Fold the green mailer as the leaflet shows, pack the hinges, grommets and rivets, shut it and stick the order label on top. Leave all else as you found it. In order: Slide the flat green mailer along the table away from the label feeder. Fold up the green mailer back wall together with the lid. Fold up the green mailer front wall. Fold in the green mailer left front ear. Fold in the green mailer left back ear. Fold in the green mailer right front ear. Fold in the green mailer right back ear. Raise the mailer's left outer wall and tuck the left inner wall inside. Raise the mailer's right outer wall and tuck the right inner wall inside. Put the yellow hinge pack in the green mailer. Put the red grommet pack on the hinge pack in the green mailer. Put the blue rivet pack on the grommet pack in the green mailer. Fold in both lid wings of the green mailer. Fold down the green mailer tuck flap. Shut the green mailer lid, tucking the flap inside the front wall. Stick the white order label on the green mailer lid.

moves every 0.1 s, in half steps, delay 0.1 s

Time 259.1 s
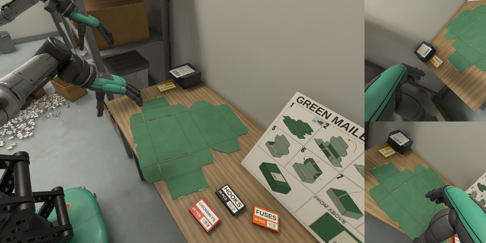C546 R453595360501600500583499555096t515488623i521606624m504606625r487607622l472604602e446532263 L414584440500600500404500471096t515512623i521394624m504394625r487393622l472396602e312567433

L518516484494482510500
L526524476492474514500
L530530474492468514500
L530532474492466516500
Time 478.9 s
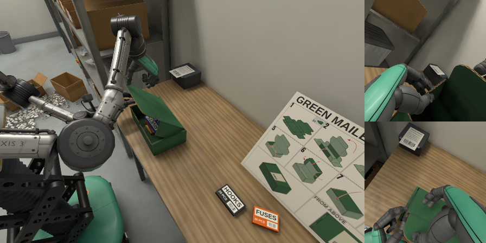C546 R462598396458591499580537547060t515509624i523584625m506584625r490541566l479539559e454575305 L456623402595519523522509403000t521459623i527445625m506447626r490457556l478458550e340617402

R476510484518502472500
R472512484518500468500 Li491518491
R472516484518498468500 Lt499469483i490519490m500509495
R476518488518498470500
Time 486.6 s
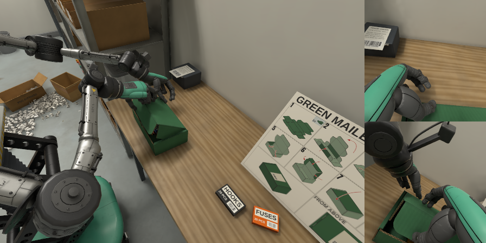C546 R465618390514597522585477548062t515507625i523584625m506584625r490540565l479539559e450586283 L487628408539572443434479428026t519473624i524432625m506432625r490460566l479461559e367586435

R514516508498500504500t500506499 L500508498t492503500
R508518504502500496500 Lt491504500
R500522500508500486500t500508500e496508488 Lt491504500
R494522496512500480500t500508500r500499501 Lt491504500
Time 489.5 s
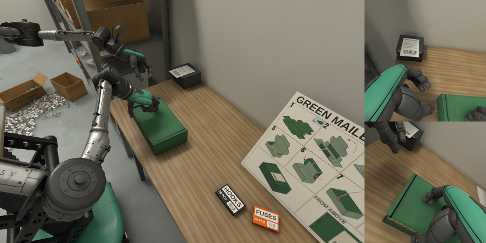C546 R463627388493600504587504549074t515502625i523592625m506591625r490540566l479539559e451586288 L463611426540573444434480427028t515475624i524432625m506432625r490460566l479461559e342577450

hold
R498478498t500502500i500496500m500494500 L510508516512500496500t500499500
R500450496498498502500t500508500i500490500m500490500 L518518532524498492500t501493499i499503500m500502500
R518438488500486500500t500510500i500488500m500488500 L520522534532496490500t500498500i500502500
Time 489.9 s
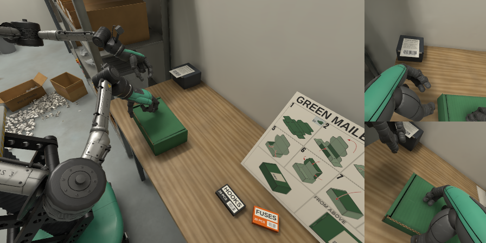C546 R463626388492600503587505549072t515503625i523591625m507588625r490540566l479539559e451586289 L463612427540574446434483427028t515475624i524432625m506432625r490460566l479461559e343577450

R532450474500472498500t500510500i500488500m500488500 L516520528534496488500t501494499i500503500m500503500
R542466466500466496500t500510500i500489500m500495500 L514516522536498488500t500502500i500499500m500501500
R542478464500464496500t500510500i500495500m500495500 L512514520536498488500i500499500
R544484466500464498500t500504500m500499500 L512514518536496488500
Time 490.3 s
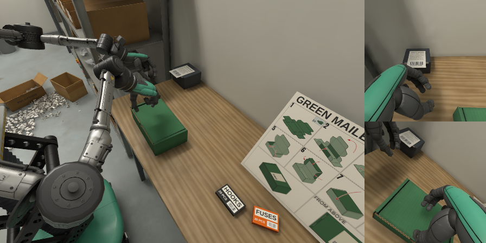C546 R468615384494600502578504563046t515514625i523576625m507575625r490540566l479539559e454580282 L467616435547581466435506424021t516470624i524435625m506434625r490460566l479461559e344580448

R544486466500464498500t500506499i500496499m500493499r500500499 L512514518536496488500
R544486466500464496500t500501500i500498500m500498500r500501500 L512514518536496488500
R542488466500464496500t500506499i500497500m500497499r500500499 L510512518536498486500e504520486
R542486466500464496500t501516496i500493499m499494498r500500497l500500498 L510512514536498486500e504520486
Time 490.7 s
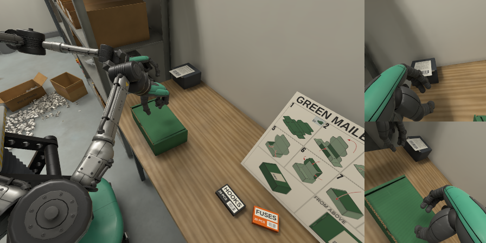C546 R479611375497600500556502583034t515521624i523571625m507570625r490540566l479539559e454574270 L471620440556582492439534428024t515473624i524433625m506434625r490460566l479461559e344586445

R542486464500464496500t499500500i501500500m500501500r500499500l500500501 L508514514536496488500
R544486464500464498500i500502500m500503501r500500501l500500501 L508516514536496488500
R544484466500464498500i500504501 L510512514536498488500
R544486466500462496500t500497501 L508512514536498488500
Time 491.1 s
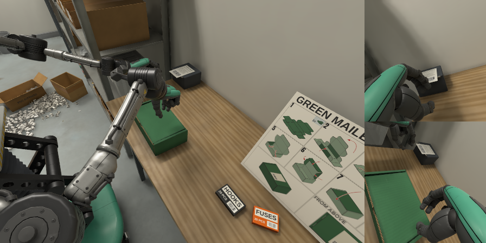C546 R488608368499600500532501595031t515524624i524570625m506570625r490540566l479539560e454571266 L473623444563576514445557439024t515473624i524433625m506434625r490460566l479461559e346591441

R542486466500464496500e504484494 L508512512536496488500
R540486466500466496500 L508512510536496486500
R536486470500468496500 L508512510536498486500
R530490476500474498500 L512512514536498488500
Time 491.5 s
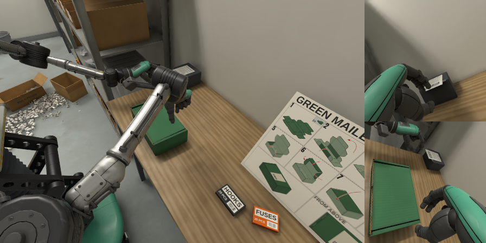C546 R497605361502600500507500600034t515523625i524571626m506571625r490540566l479539560e455568265 L475625447569564534452576455024t515473624i524433625m506434625r490460566l479461559e348596436

R522492482500480498500 L518514516534498490500
R512496490 L526516522524498492500
L532514524512500496500
R500500500498500500500 L524506516506500498500
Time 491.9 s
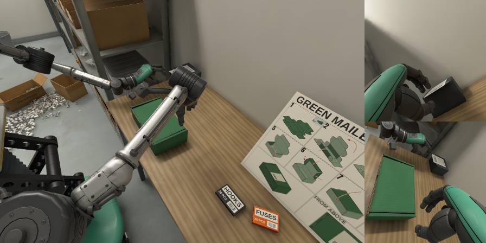C546 R501604358503600501495499600034t515523625i524571626m506571625r490540566l479539560e455568266 L479627451572552546458586471024t515473624i524433625m506434625r490460566l479461559e353598433

L508502506
hold
hold
hold
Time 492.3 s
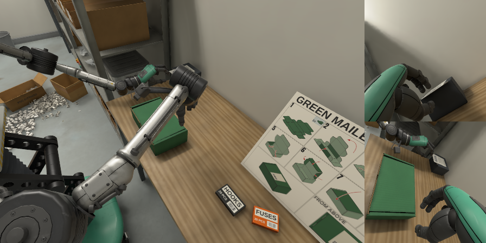C546 R501604358503600500495500600034t515523625i524571626m506571625r490540566l479539560e455568267 L482628453573550548458587473024t515473624i524433625m506434625r490460566l479461559e356597431

L514500508
L528500518
L534498522
L532500522
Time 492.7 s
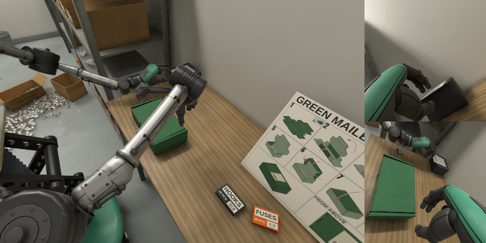C546 R501604358504600500495500600034t515523625i524571626m506571625r490540566l479539560e455568267 L485628456573550548458587473024t515473624i524433625m506434625r490460566l479461559e359597430

L530500522
L528498520
L518498512
hold
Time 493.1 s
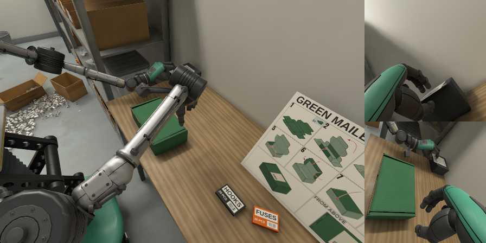C546 R501604358504600500495500600034t515523625i524571626m506571625r490540566l479539560e455568267 L492628460573550548458587473024t515473624i524433625m506434625r490460566l479461559e367595427

hold
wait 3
Lt500496500i500504500m500505500
L500498500
Lt500496500i500505500
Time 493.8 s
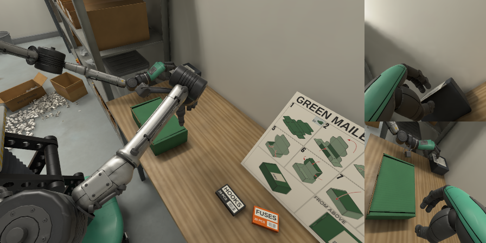C546 R501604358503600500495500600034t515523625i524571626m506571625r490540566l479539560e455568267 L492628460573550548458587473020t515471624i524435625m506436625r490460566l479461559e368594427

Lt500497500i500505500m500505500
Lt500497500i500505500
Lt500497500i500505500m500505500
Lt500497500i500505500m500505500
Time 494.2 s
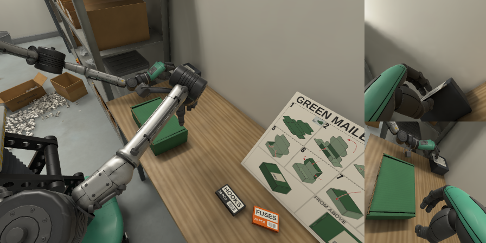C546 R501604358503600500495500600034t515523625i524571626m506571625r490540566l479539560e455568267 L492628460573550548458587473011t515467624i524441625m506442625r490460566l479461559e368594427

Lt500497500i500505500m500505500
Lt500496500i500505500m500505500
Li500505500
Lt499500500i500502500m500501500
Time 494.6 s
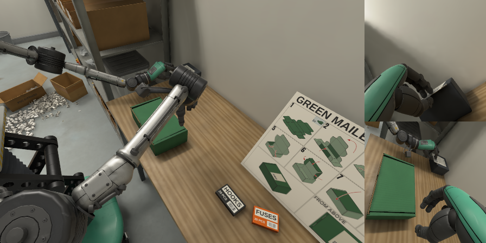C546 R501604358503600500495500600034t515523625i524571626m506571625r490540566l479539560e455568267 L492628460573550548458587473002t515464624i524447626m506447626r490460566l479461559e368594427

Lt500496499i499502499m500502499
Lt501491497i498503498m500504497r500500497l500499498
Lt501488496i498505498m500505497l501500497
Li499505498r500500497l501499497
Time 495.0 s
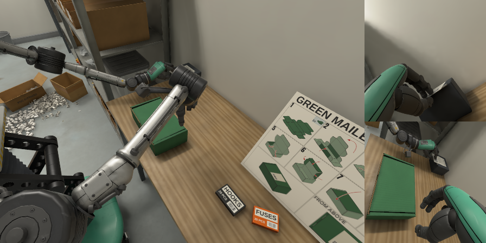C546 R501604358503600500495500600034t515523625i524571626m506571625r490540566l479539560e455568267 L492628460573550548458587473001t515464624i524448626m506448626r490460565l478461559e368594427

Li499506498m499507497r500500497l501499498
Lr500500497l501499498
Lr500500497l500500498
Lr500500497l500500498
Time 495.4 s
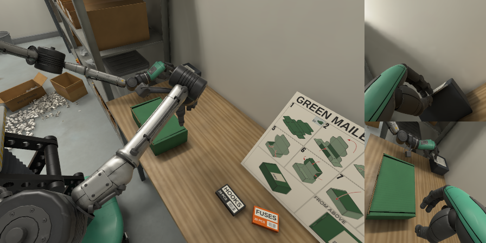C546 R501604358503600500495500600034t515523625i524571626m506571625r490540566l479539560e455568267 L492628460573549548459587473000t515462624i524448625m506448625r490460561l479460555e368594427

L498496498l500500498
L492482496r500499498l500499498e486496516
L488470492
L484462488
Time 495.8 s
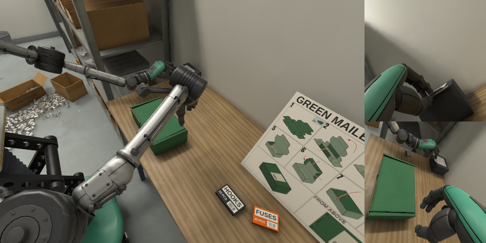C546 R501604358503600500495500600034t515523625i524571626m506571625r490540566l479539560e455568267 L492626460573550548458587473000t516461623i524448625m506449625r491460558l479460553e367594428

L484458490r499499499l500499499
L484454490
L484448488
L482442488t500493498r500499499l500500499
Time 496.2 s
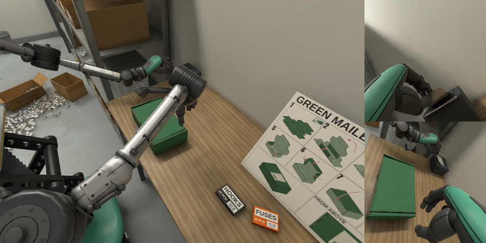C546 R501604358503600500495500600034t515523625i524571626m506571625r490540566l479539560e455568267 L488618458572550548458587473000t516461623i523449625m506450625r490458557l478458552e361593433

L482438482e476488524
L482434474e480484522
L485444452
L485468422
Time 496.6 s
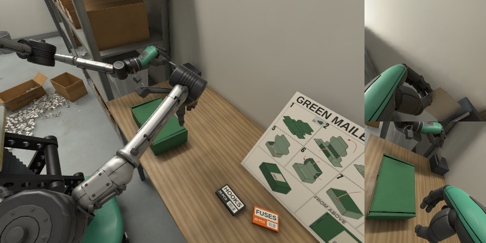C546 R501604358503600500495500600034t515523625i524571626m506571625r490540566l479539560e455568267 L485605454572550548458587473000t515461623i523449625m506450625r490458556l478458551e355591438

L487494396
L489502388500502500500e510524474
L489504386e514524472
L489502386500502498500e516526466
